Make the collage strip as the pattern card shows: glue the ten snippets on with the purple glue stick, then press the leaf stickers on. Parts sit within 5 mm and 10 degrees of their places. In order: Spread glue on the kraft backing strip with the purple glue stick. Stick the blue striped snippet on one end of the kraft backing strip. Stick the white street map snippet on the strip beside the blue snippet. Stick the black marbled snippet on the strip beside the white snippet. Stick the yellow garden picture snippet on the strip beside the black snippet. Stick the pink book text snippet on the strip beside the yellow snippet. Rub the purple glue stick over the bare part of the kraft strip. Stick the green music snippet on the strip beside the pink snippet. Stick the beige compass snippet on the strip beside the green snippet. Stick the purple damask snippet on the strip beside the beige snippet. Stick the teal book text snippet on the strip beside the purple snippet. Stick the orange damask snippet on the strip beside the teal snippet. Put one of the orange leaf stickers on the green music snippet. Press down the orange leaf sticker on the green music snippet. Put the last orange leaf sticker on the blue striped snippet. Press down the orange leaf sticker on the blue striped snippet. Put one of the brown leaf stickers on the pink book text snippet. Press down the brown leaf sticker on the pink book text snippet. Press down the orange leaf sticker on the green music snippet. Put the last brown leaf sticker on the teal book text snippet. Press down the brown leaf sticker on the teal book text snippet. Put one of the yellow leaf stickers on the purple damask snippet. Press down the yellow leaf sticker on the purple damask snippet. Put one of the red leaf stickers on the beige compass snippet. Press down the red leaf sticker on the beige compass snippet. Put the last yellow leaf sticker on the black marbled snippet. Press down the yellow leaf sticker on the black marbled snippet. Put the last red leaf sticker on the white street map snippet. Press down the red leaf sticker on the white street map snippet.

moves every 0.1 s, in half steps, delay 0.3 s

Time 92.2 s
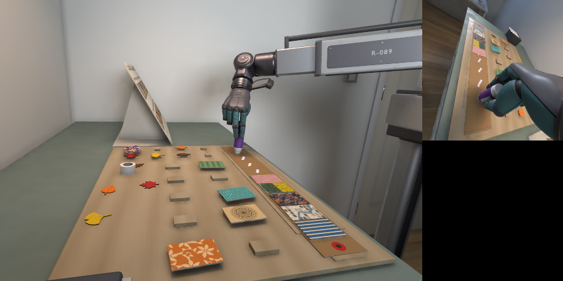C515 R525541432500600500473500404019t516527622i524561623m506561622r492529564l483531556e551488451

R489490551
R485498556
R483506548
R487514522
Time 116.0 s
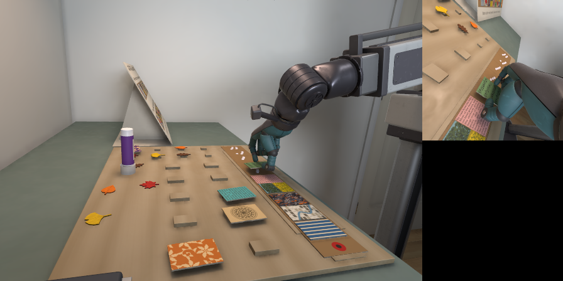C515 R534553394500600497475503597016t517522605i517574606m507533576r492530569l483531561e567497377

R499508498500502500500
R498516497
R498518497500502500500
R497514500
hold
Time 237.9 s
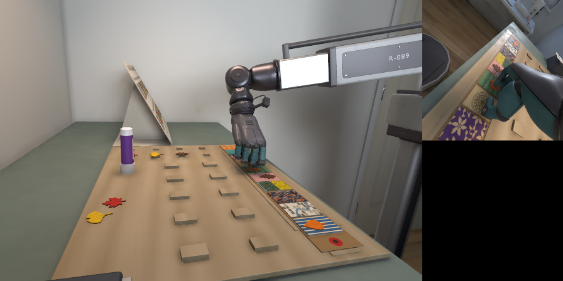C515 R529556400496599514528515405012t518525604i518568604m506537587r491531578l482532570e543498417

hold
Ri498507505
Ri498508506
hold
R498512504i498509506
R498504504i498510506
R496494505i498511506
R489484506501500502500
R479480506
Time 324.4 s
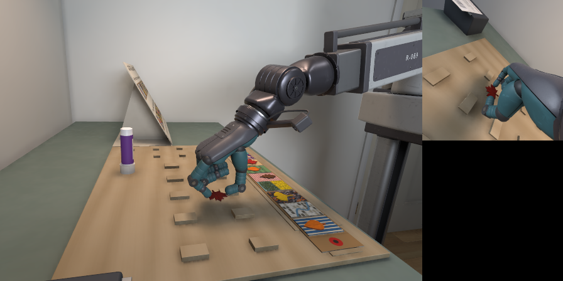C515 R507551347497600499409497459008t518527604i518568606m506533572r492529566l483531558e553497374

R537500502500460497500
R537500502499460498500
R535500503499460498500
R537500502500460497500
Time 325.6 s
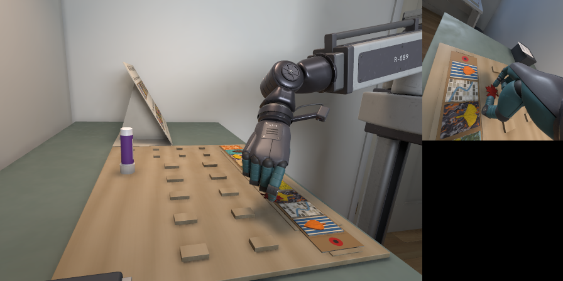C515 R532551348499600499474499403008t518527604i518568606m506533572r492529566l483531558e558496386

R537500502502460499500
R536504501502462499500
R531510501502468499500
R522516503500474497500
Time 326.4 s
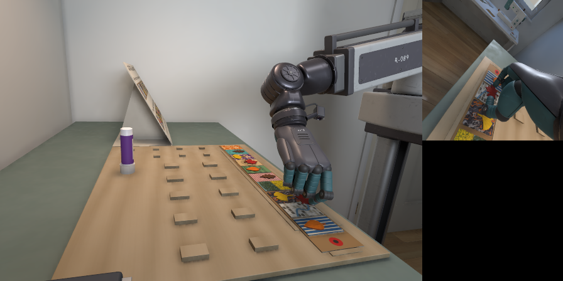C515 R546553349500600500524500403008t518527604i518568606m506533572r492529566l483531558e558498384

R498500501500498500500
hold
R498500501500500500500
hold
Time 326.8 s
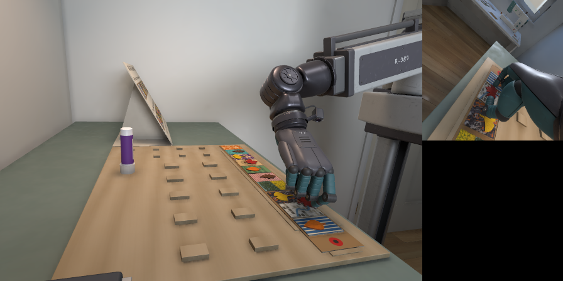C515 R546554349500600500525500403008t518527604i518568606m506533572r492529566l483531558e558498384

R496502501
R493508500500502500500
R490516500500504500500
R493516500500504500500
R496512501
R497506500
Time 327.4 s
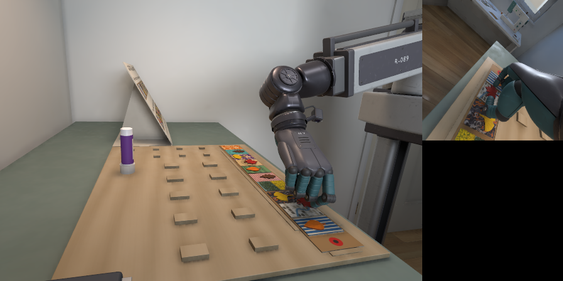C515 R546555349500600500524500403008t518527604i518568606m506533572r492529566l483531558e557499384

hold
hold
Rt499502499i500497499
Rt500500499i500501500r500500499
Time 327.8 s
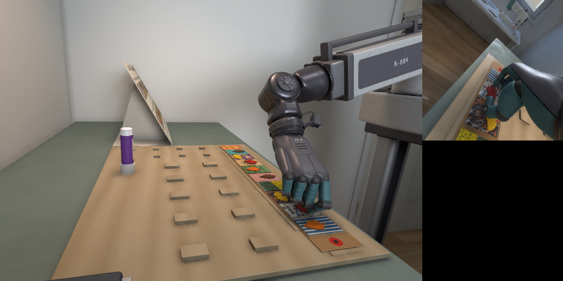C515 R545557349500600500523500403008t518527604i518568605m506533572r492529566l483531558e557500384

Rt500499500r500500499
Ri500501500r499500500
Rt500498500i500502500r499500500
Rt500498500r500500499
Rt500497500i500505500r501500500
Ri500503500
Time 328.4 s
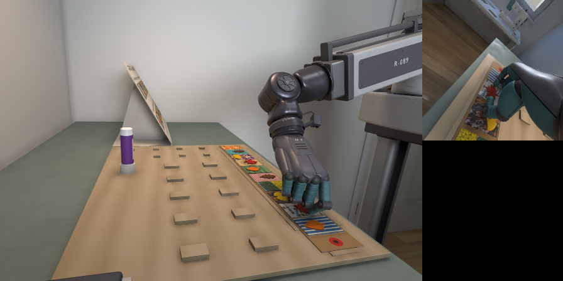C515 R545557349500600500523500403009t517526604i518569605m506533572r492529566l483531558e557500384

Ri499503500
Rm500501505r499500503l500500502
Rm500502508r499500505l500499505
Rt499500500m500502511r499500505l499501508
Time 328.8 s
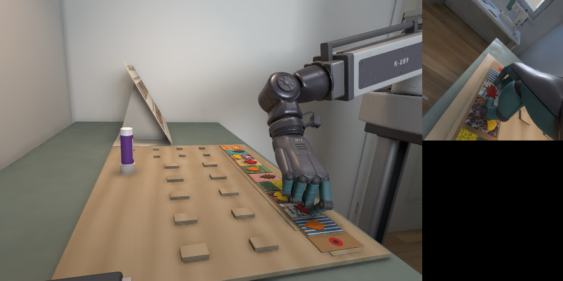C515 R545557349500600500523500403015t518523604i518573605m506533572r493529567l483531558e557500384

Ri500499500m500502508l499501506
Rm500502506r500501503l500501504
Rr500501503
Rm500501502l500501502
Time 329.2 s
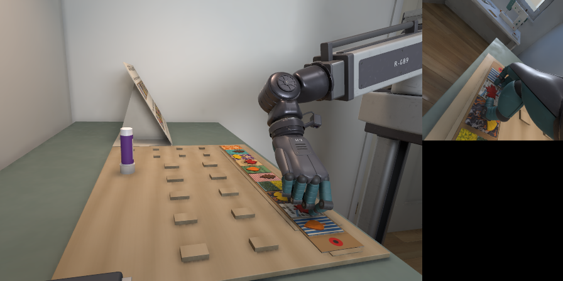C515 R545557349500600500523500403016t517523604i517574605m506535582r492529572l482531564e557500384

Rr500501502l500501502
Rm500500501r500501502l500501502
Rl500501503
Rr499501501
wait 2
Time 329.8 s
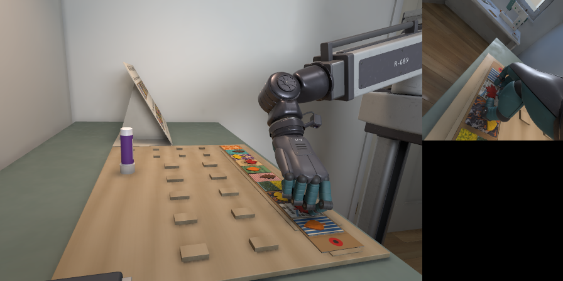C515 R545557349500600500523500403016t517523604i517573605m506536586r491531578l482532570e557500384

hold
R496492508506500501500
R495484516514500502500
R492484526521500504500
R490490530524500505500
R491494522515500504500
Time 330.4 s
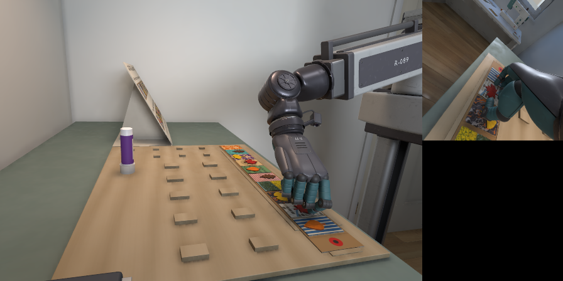C515 R544555350499600504523504403016t517523604i517573605m506536586r491531578l481533570e557498384

hold
hold
hold
hold
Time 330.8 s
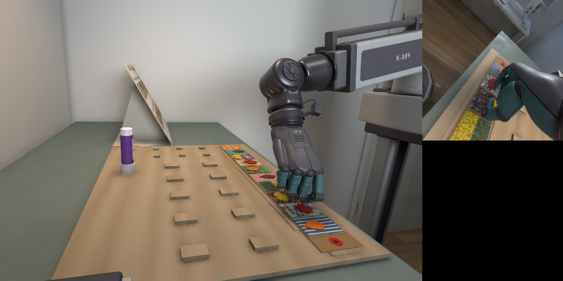C515 R543554355496599515522515404016t517523604i517573605m506536586r491531578l481533570e557495383

R500508500
R501516502
R501518502
R498514501
R500512503i500501501
R498512504
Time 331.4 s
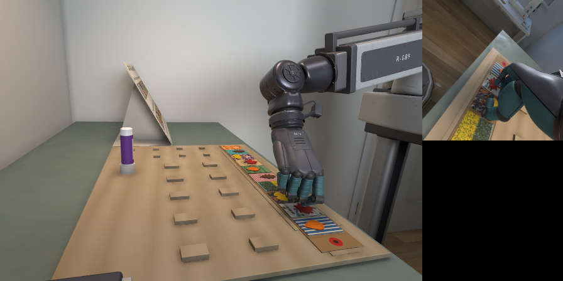C515 R543556355496599515522515404016t517523604i517572605m506536586r491531578l481533570e558497383

R498510504i499503503
hold
Ri499504504
hold
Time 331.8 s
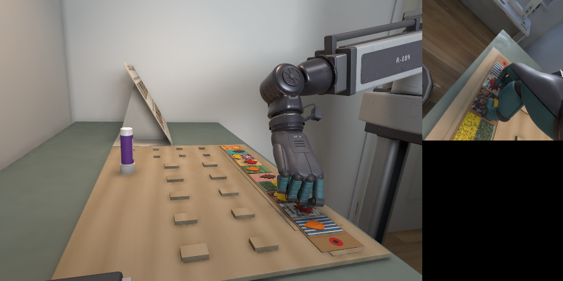C515 R543556355497599514522514404015t517523604i517571603m506536586r491531578l481533570e557497383

R498508504t500498501i499507505
R498500504t500495502i498511504
R498488504t499491504i497517508
R498476501503500500500t498489508i497522511
R495466496503504500500t499488512i499521512
R487456490499512498500t501491512i501506510
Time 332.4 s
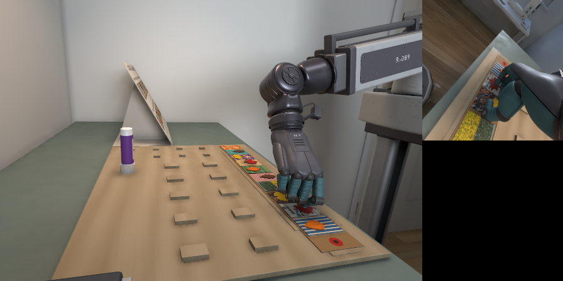C515 R543555355497599514522514404023t517518606i516577607m506536586r491531578l481533570e557496383

R480446483496522498500t500495507i501497505
R476444478494528499500i500494502
R473446475493532500500t499499501
R472446473493534500500
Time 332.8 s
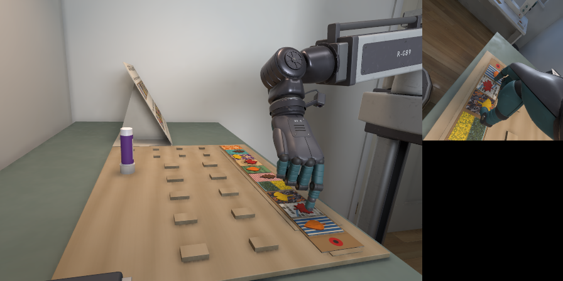C515 R542546353498599514514514402044t516505620i515594621m506536586r491531578l481533570e557489383

R471446472493536500500
R471448472493534500500
R471448475493534500500
R471448475494534502500
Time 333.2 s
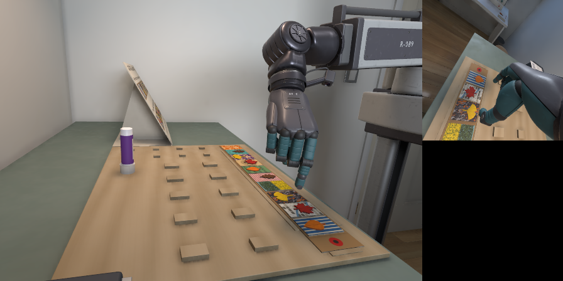C515 R536534347501600509490510401043t515505621i515591621m506536586r491531578l481533570e557481381

R472446473492534503500
R474448472492534503500
R475452477495532504500
R478460481495526504500
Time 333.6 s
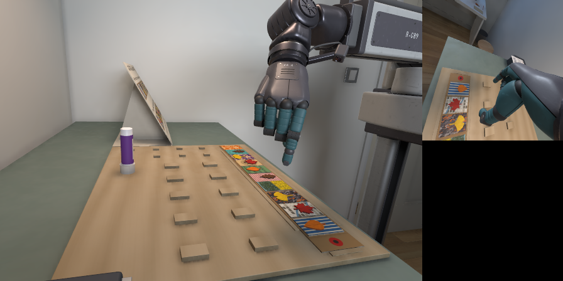C515 R531523341502600504466505406043t515505621i515591621m506536586r491531578l481533570e558473377

R484468485495520504500
R490482493
R495494496
R497500500
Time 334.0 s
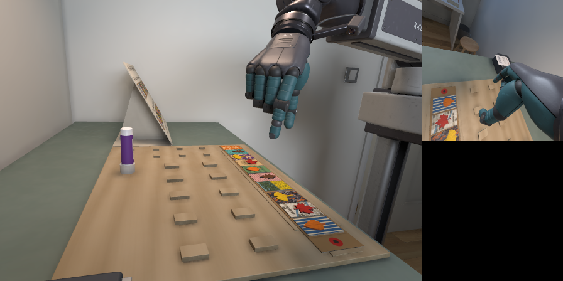C515 R527514337500600500448501414044t515505621i515591621m506536586r491531578l481533570e559466374

hold
hold
hold
hold
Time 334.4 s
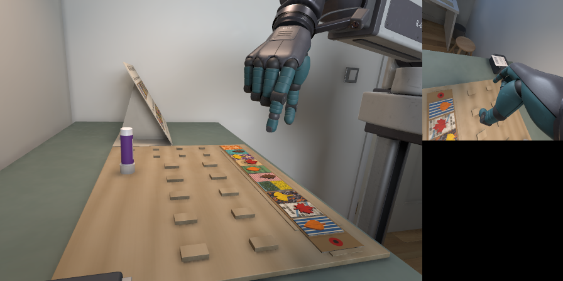C515 R526514336500600500447500415044t515505621i515591621m506536586r491531578l481533570e559466374

hold
hold
hold
hold
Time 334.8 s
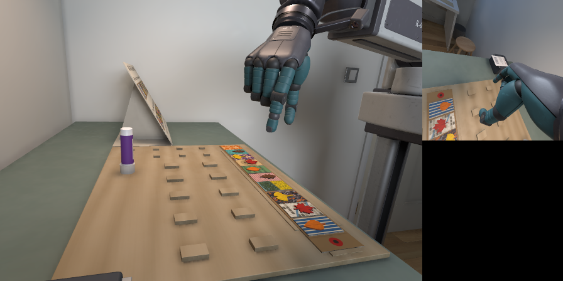C515 R526514336500600500448500415044t515505621i515591621m506536586r491531578l481533570e559466374

hold
hold
hold
hold
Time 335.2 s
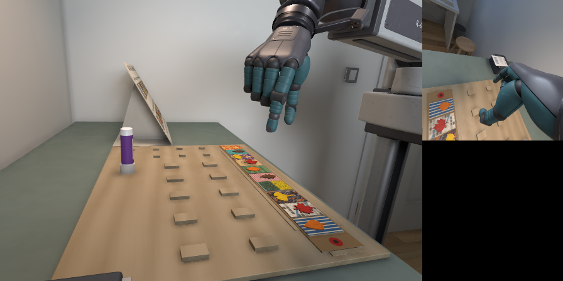C515 R526514336500600500448500415044t515505621i515591621m506536586r491531578l481533570e559466374

done
